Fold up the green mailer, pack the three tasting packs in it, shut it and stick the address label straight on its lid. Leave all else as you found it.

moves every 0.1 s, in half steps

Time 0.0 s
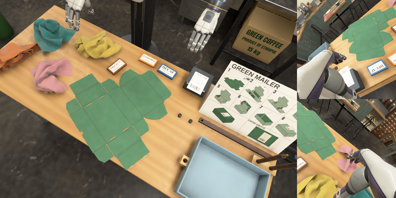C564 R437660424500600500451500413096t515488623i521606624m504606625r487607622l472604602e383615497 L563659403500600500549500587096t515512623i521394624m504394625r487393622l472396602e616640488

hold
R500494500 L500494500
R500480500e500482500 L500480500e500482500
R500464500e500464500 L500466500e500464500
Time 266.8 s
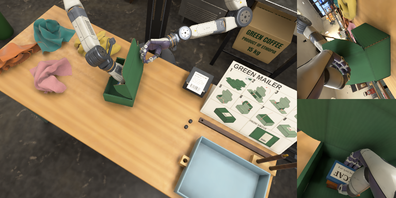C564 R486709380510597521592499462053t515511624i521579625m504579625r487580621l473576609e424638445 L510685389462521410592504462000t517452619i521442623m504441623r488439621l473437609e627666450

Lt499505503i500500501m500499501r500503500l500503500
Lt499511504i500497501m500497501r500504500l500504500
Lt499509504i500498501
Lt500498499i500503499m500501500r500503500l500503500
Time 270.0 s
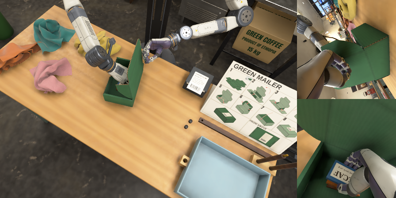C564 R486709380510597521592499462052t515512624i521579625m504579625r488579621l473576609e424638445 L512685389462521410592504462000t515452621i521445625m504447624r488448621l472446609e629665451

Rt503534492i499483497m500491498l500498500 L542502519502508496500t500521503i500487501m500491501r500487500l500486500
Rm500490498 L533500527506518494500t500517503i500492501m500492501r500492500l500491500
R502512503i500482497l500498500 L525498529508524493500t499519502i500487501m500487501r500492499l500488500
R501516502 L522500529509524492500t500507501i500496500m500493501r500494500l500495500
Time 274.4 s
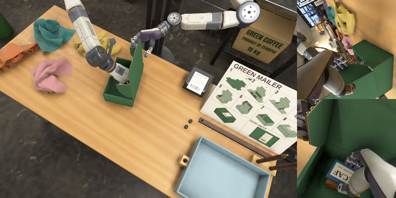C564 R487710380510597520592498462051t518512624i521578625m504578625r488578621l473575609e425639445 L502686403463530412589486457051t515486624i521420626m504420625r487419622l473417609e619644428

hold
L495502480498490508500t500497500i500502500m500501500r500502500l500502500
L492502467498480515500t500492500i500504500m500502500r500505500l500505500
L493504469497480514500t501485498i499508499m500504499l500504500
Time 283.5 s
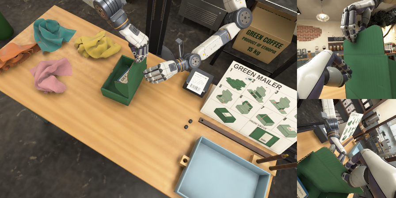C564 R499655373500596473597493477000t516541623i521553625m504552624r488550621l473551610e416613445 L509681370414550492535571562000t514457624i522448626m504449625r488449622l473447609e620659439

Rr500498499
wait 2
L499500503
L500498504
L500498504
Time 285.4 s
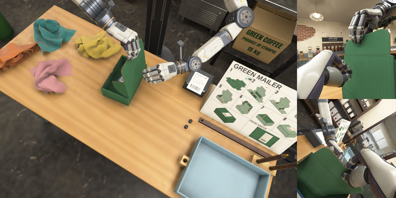C564 R493656376522590463592468477000t516541623i520553625m504552625r487551621l473550610e406622458 L508681370413550499540571558000t514457624i522448626m504449625r488449622l473447609e619655434

R488518503488500468500
R489522502488500468500e492558537
R491526501489500467500t503528485r501495498e499568538
R493530500489500467500e508578537
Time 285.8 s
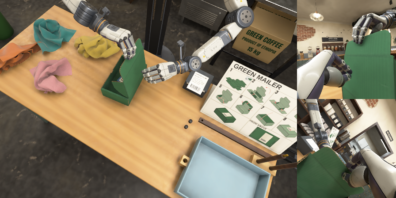C564 R491657376542578454582445482000t515542623i520554625m504553625r487553622l473550610e403633467 L508680370413550499540571558000t514457624i522448626m504449625r488449622l473447609e619655434

R497534499489500467500e517588536
R499538498489500467500t504529485i499481491e528592535
R501540497489500467500e540598535
R502544496489500467500e556604534
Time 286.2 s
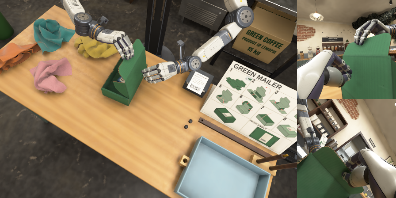C564 R490659377559561447566426489000t516543622i524555626m504554625r487553622l473550610e408650474 L508680370413550499540571558000t514457624i522448626m504449625r488449622l473447609e619655434

R507546496489500467500e570606530 Le499508505
R508544498489500467500e579600527
R508540498488500468500e586590523
R508538498489500470500t502530483i495481491m500492496r500498499e592578517
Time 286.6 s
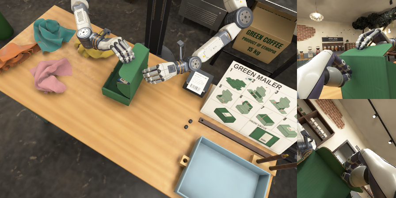C564 R491664376572539442546411497000t518542623i525555626m505552625r488550621l473550610e423670479 L508681370413550499540571558000t514457624i522448626m504449625r488449622l473447609e619656435

R508538498489500470500e592566510
R508532498491500477500e569544505
Re534520503
Rt504530484i501479491r501499500
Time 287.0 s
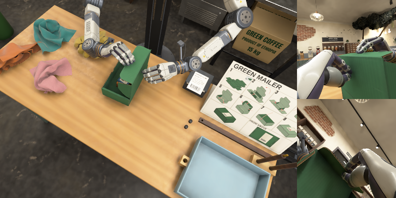C564 R492668376577523440531405504000t516542623i518555626m504553625r487550621l473550610e436680481 L508681370413550499540571558000t514457624i522448626m504449625r488449622l473447609e619656435

hold
Rt503527487i501480491m501493497
R503514498503500498500t500513495i499491497m500497499
R502520496506502494500t499500500i499500500m499500500r499500500e516510504
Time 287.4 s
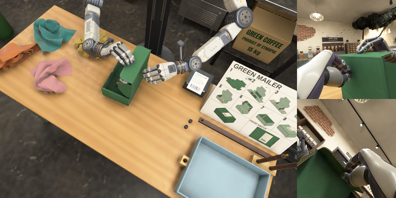C564 R492668376577523440531405503000t516542623i518556626m504553625r488550621l473550610e437680481 L508680370413550499540571558000t514457624i522448626m504449625r488449622l473447609e619656435

R501524497508502493500t500498500i500502500m500502500r499502500l500503500e523514507 L497500499i500502499
R501524497507502496500t500501499i500500499m500499499r500500499l500502500e523514507 L496500500
R501524497509502499500t500499499i500500499m501501499r500502500l500502500e519510507 L494500501
R501526497513502502500t500498500i500501500m500502500r500503500l500502500e512508509 L494498501t500497499
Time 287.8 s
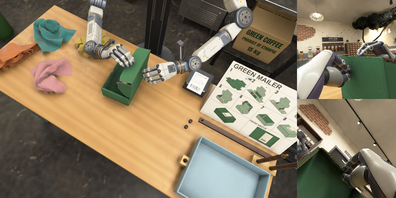C564 R492672376577522440527404499003t516539623i519559626m503556625r487551621l473553610e441682482 L508680370413550499540571558000t514457624i522448626m504449625r488449622l473447609e619656435

R503526498513504506500t499486500i500511499m500509499r500517501l499515500e501504509
R505528497515504510500t499490500i501506499m501506500r500510500l500509500 L496500500
R507528496515504514500t499485500i502512498m501514499r501511500l500514500 L494500501
R507526496515502521500t500493501m501513500r500507500l500510500 L492500502i500501500
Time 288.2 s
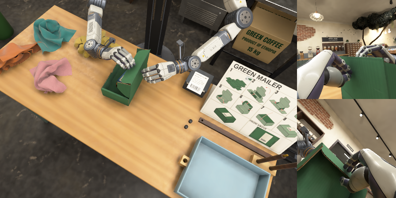C564 R492677376574533441533406489026t515527624i520569625m504566624r487564621l473564610e439682484 L507680370413550499540571558000t514458624i522449625m504449625r488449622l473447609e618656435

R511522496517500527500t500496501i502506499m501510500 L491500505
R517516494517500532500t500502500i502505500m500501501r500502500l500501499 L491498505
R522512494515500536500t500503500i501499501m500497501 L490498503
R524510493515500536500i500493502e443450471 L490498503
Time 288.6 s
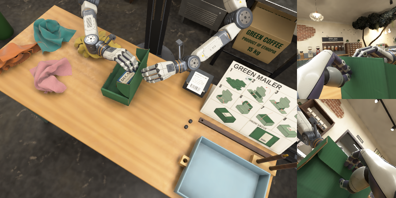C564 R494680375564554445551417479035t515525624i521576624m504573625r488569621l473570609e430676482 L506680370413550499540570558000t514458624i522450625m504449625r488449622l473447609e618656435

R519508496511500526500m500496500e457460475
Ri500500502m500496500e483482487 L490500506
Rt500503499i501505501m500499500 Li501498500
Rt500508499i501503501m500499500 Lt501497498
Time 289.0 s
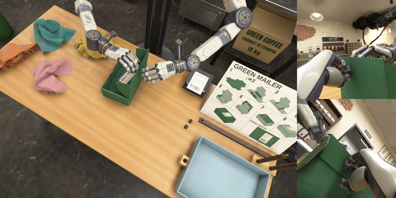C564 R495681374558563447560424475026t515526624i520564624m504569625r488569621l473570609e424671479 L506680370414550499540570559000t513458624i521451625m504449625r488449622l473447609e618656435

Rt500501500m500498500r500498500l500498500
R503504501504498502500t500501500m499500500r500496500l500497500
R496498505505496504500t501509497i500498500m500497499r500494500l500495500 L491500505
R490492506507494503500t502520494i500493499m500495499 L491500505i500499501
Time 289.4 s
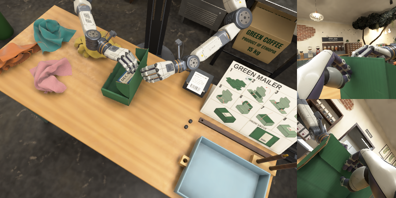C564 R494681375557564449561425474018t516531623i521562624m504567624r488565621l473567609e422670479 L506680371413550499540571558000t514458623i522450625m504449625r488449622l473447609e618657435

R486488508507494503500t503526489i499489496m500493498r500497500l500497500 L493500504
R486486508507494503500t502517493i500492498m500495499r500498500l500497500 L495500503
R487486506508494502500t501513494i500492497m500495499r500497500l500497500 L496500500
R488484503510492501500t501504499i500496499m500499500r500497500l500497500 L496500500
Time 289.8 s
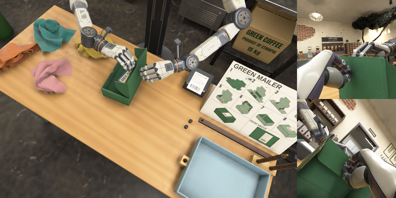C564 R491678377558568455564428473000t516548618i521556623m504559622r488561621l473563609e418666478 L505680371413550499540571558000t514458623i522450625m504449625r488449622l473447609e617657435

R489486502510492501500t499488506i500504503m500500503r500495500l500496500 L495502503
R488486503511498498500t499489506r500495500l500496500 L491504505493500492500
R485486507515508493500i500502503m500499502r500495500l500496500 L485506507485500483500
R485486509515514491500t499500501i500499501m500495500r500495500l500496500 L484510508479500477500
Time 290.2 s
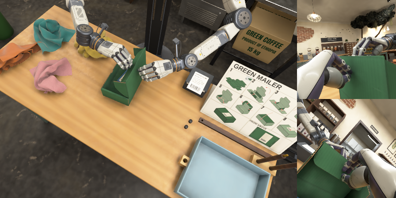C564 R488675378560570461563429468006t515538624i521557625m504559625r488556622l473558609e415662478 L503680372416554497544571555000t514458623i522449626m504449625r488449622l473447609e617656434

R480490510517518490500i500497501m500495500r500495500l500496500 L482514509478502476500t500497500i500501500
R474498511514522489500t500504500i500496500m500495500l500496500 L482518509482504478500
R467508515513526490500i500496500m500495500e472488543 L481522507485506483500
R463520516510526489500t500503501e475492548 L480526510487506489500t501496499i500501499
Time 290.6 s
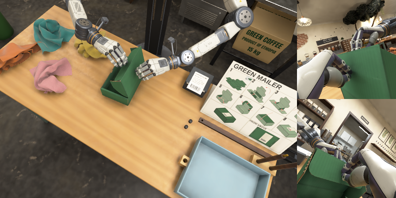C564 R484674380560570460553429453000t515540624i521553625m504554625r488551622l473554609e410660485 L501683373424564491554571545000t513458623i522449626m504449625r488449622l473447609e616653431

R461528517510524489500t501507498i500495499m500498499e484498547 L480526510488506491500
R461536517508522490500t503521491i499488495m500494497 L482528509490504492500
R461542517506518491500t504530485i498482492m501492496 L483526506494504494500t501497499
R464548515506512491500t503520491i499486494m501494497 L481524507496502498500
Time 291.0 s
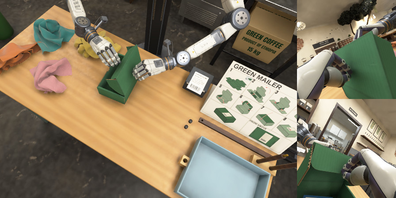C564 R474680384557568454537429440000t515545623i522552626m504550624r488551622l473553609e408661495 L497689375427568488560571537000t514457623i522449625m504448625r488449622l473447609e613654431

R467550511506506491500t502509496i499492497m500498499 L483520506
R476536507503504493500t500499500i498498499m499500500 L489512504499500498500
R490516503t500499499 L496504500
Rt500500499
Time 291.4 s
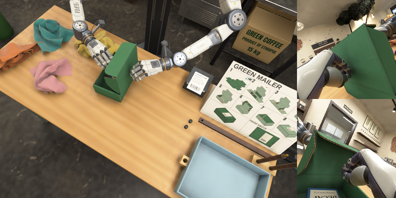C564 R470688386559566454531429437000t514543623i522552626m504550625r488551622l473553609e412666500 L494692376428568488561571536000t514457623i522448625m504448625r488449622l473447609e610656431

L500500500
hold
Ri499498500
Li499502500
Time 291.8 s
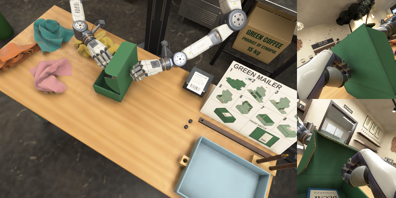C564 R470688386559567454531429437000t514542623i522552626m504550625r488551622l473553609e412666500 L494692376428568488561571536000t514457623i522448625m504448625r488449622l473447609e610656431

R481498507501500497500 L508484498499502503500
R456498517503502493500 L515460493498504504500t501497499
R442494524505504490500e488490535 L513442494498506504500
R440488525504506488500e486486534 L499438503499506505500
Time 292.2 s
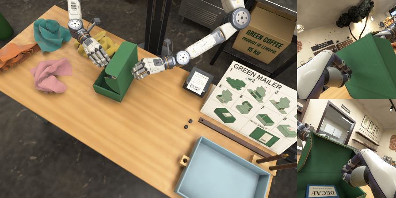C564 R463687389561565455527429435000t514542623i521551626m504550625r488551622l473553609e411665504 L496685375426567489560572533000t514457623i522448626m504448625r488449622l473447609e613652429

R439482523504506488500 L491438505497506507500
R442480524504504488500 L487438506496506505500
R459484518504504491500 L489458504494512509500
R484494508 L490484503489520516500
